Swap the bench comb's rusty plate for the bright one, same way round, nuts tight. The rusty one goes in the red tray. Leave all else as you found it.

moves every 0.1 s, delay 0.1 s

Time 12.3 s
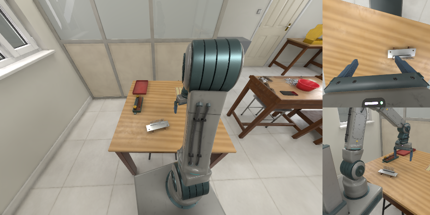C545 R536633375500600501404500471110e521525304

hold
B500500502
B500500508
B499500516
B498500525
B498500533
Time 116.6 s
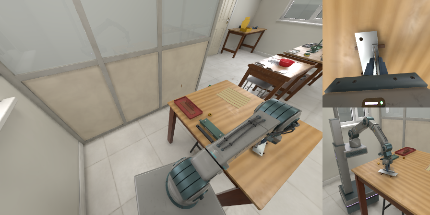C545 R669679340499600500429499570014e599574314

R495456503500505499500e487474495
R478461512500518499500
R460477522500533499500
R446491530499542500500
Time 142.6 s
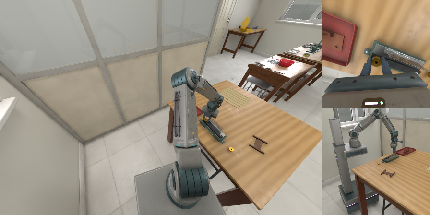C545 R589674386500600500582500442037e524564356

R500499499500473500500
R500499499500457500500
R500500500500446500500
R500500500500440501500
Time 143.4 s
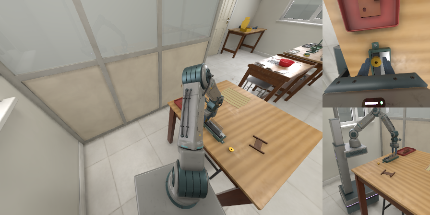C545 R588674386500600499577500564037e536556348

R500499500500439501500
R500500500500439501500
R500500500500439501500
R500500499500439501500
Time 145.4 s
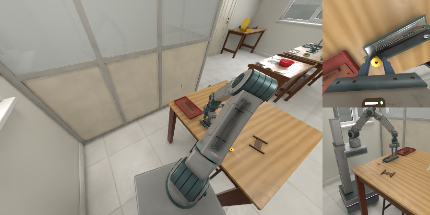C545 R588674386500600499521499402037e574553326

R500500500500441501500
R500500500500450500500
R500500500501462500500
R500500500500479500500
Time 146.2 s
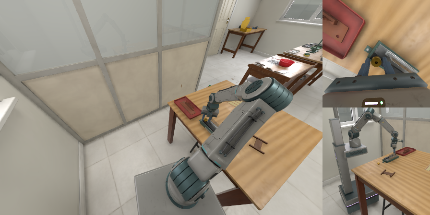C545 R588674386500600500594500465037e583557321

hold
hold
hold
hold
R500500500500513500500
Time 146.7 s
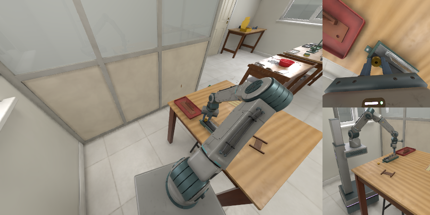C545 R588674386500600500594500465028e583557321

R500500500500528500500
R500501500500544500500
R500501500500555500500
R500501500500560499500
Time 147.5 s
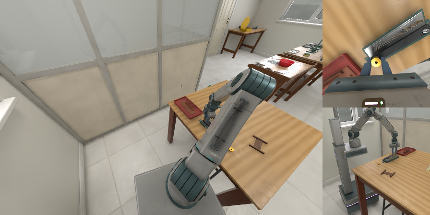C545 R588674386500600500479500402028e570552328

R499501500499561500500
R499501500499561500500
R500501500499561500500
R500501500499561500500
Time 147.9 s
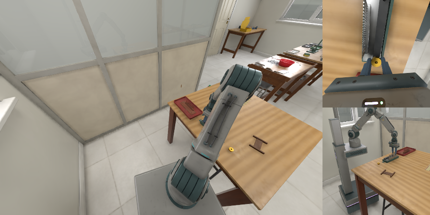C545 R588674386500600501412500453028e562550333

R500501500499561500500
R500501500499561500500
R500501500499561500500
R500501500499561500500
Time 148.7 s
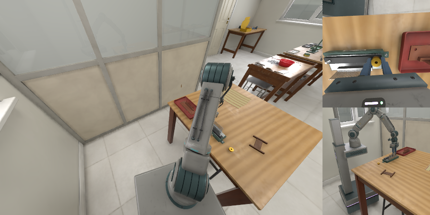C545 R588674386500600500458500591028e548551341

R500501500499561500500
R500501500499561500500
R500501500499561499500
R500501500499561499500
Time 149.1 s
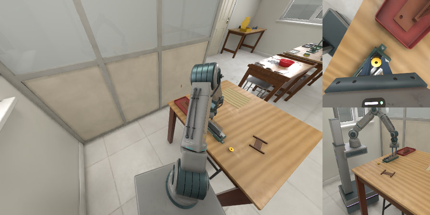C545 R588674386500600501542499591028e540554346

R500501500499561500500
R500501500499561500500
R500501500499561500500
R500501500499561500500
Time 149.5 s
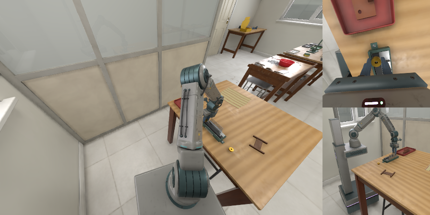C545 R588674386500600500596500527028e532558351

R500501500499559500500
R500501500499550500500
R500501500499538500500
R500501500500522500500
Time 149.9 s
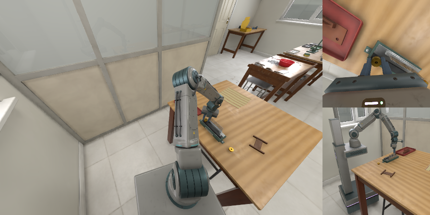C545 R589674386500600500588500453028e525563355

hold
hold
hold
R500501500500500500510
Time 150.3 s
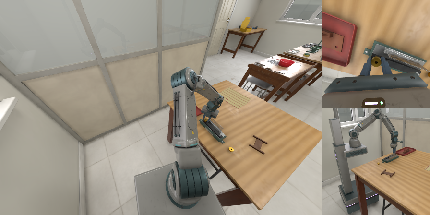C545 R589674386500600500581500442028e523565356

R500500500500500500509
hold
hold
R500500499500492500500
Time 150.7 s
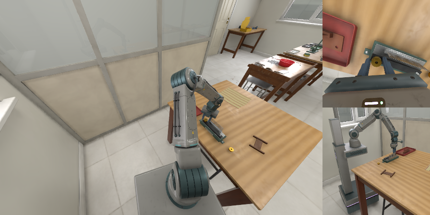C545 R588674386500600500581500442037e523565356

R500500500500480500500
R500500500500465500500
R500500500500451501500
R500500500500442501500
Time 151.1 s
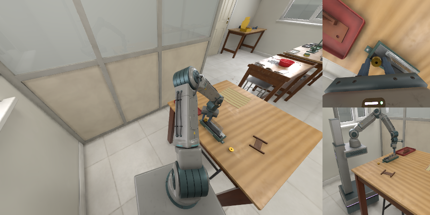C545 R588674386500600500596500473037e525563355

R500500499500439500500
R500500500501439500500
R500500500501439501500
R501500500500439501500
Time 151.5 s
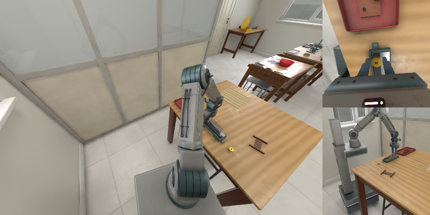C545 R589674386500600500577500564037e535557349

R500500500500439500500
R499500500500439500500
R500499499500439501500
R501499499500439501500
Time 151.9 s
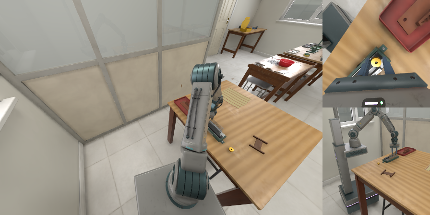C545 R588675386500600500512500599037e541554346

R500500500500439501500
R499500500501439501500
R500500500501439501500
R500500499500439501500
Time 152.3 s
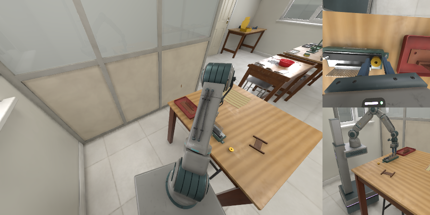C545 R588674386500600500432500573037e549552341

R500500500500439500500
R500500500500439500500
R500500500501439501500
R500500500501439501500
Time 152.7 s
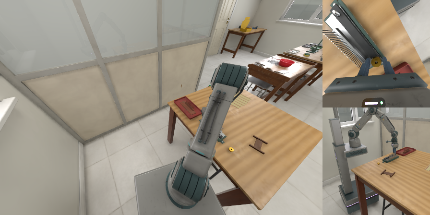C545 R588674386500600500401500484037e559551335

R500500500500439500500
R500500500500439500500
R500500501500439501500
R501500500500440501500
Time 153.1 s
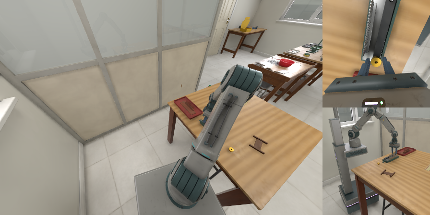C545 R588674386500600500448500414037e567551330

R500500499500440501500
R499500499501439501500
R500500500501439501500
R500500500501439500500
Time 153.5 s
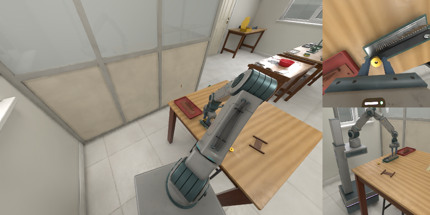C545 R588674386500600500532500405037e575553326

R500500500500439500500
R500500500500445500500
R500500500500455501500
R499500500500470501500
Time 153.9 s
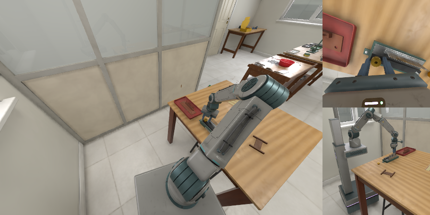C545 R588675386500600500589500454037e582557322

hold
R500500500500497500463
hold
R500500500
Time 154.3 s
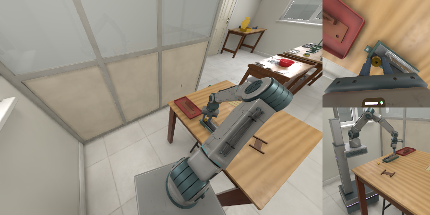C545 R588674386500600500594500465027e583557321

hold
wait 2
R500500500500513500500
R500500500500528500500
R500500500500544499500
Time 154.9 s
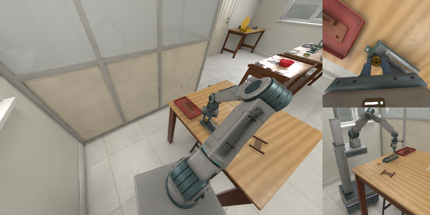C545 R588674386500600500589500454027e582556322

R500501500500554499500
R500501500500560499500
R500501500499561499500
R500501500499561499500
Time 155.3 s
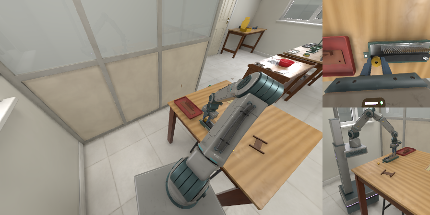C545 R588674386500600500532500405027e574553326

R500501500499561499500
R500501500499561499500
R500501500499561499500
R500501500499561499500
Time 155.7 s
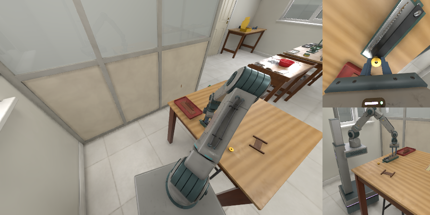C545 R588674386500600501449500414027e566551331

R500501500499561500500
R500501500499561500500
R500501500499561500500
R500501500499561500500
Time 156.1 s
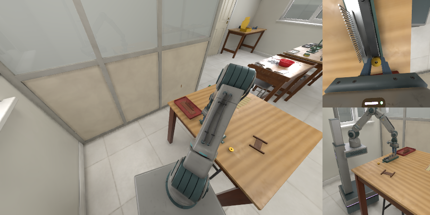C545 R588674386500600501401500483027e558550336

R500501500499561500500
R500501500499561500500
R500501500499561500500
R500501500499561499500
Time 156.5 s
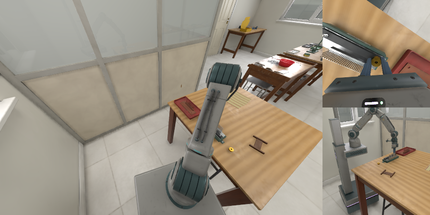C545 R588675386500600500423500564027e550551340

R500501500499561499500
R500501500499561499500
R500501500499561500500
R500501500499561500500
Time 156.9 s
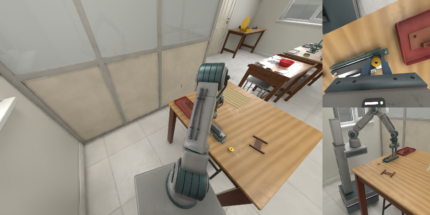C545 R588675386500600501500499600027e542553345

R500501500499561500500
R500501500499561499500
R500501500498561500500
R500501500498561500500
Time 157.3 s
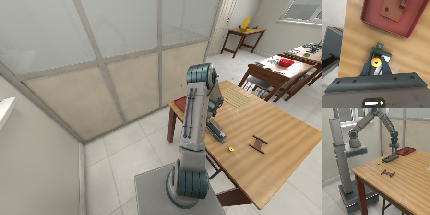C545 R588675386500600501576499565027e534557350

R500501500499561500500
R500501500499561500500
R500501500499559500500
R500501500499550499500
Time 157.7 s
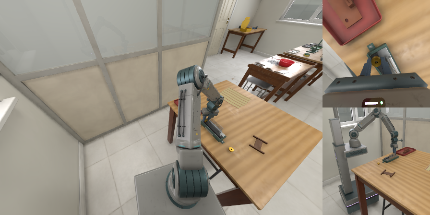C545 R588675386500600500599500484027e526563354

R500501500499538499500
R501501500500522500500
hold
hold
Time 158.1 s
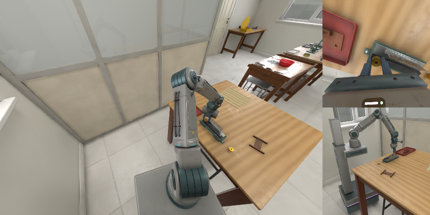C545 R589675386500600500582500443027e524565356

R500500500500500500510
hold
hold
hold
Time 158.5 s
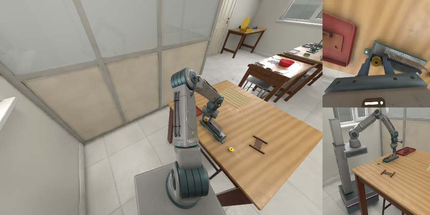C545 R588675386500600500581500442037e523565356

R501500500500497500500
R501500500500483500500
R500500500500467500500
R500500500500451500500
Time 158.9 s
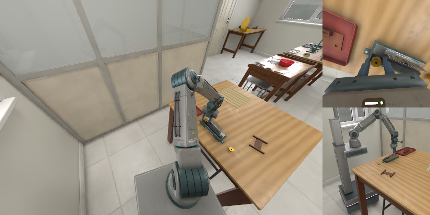C545 R589675386500600500589500455037e525564355

R499500500500442500500
R500500500500438500500
R500500499500438501500
R500500499501438501500
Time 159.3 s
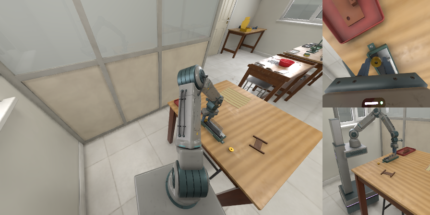C545 R588675386501600500597500523037e530560352

R500499500501438501500
R500500500500437501500
R500500501500437500500
R500500500500438500500
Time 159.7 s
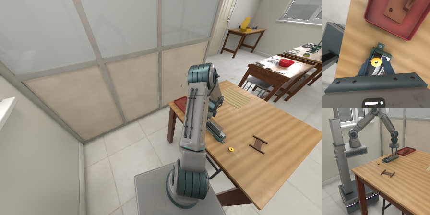C545 R589675386500600500544500590037e539555347

R500499499501438501500
R500500499500438501500
R500500500500438501500
R499500500500437500500
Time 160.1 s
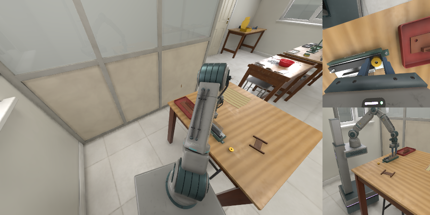C545 R588675386500600500449500586037e549552341

R500500500500437501500
R500500500500438501500
R500500500501438501500
R500500500501438501500
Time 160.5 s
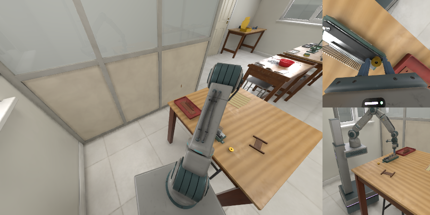C545 R588675386500600500401500514037e557551336

R500499500500438500500
R500500500500438500500
R500500500500438501500
R501500499500438501500
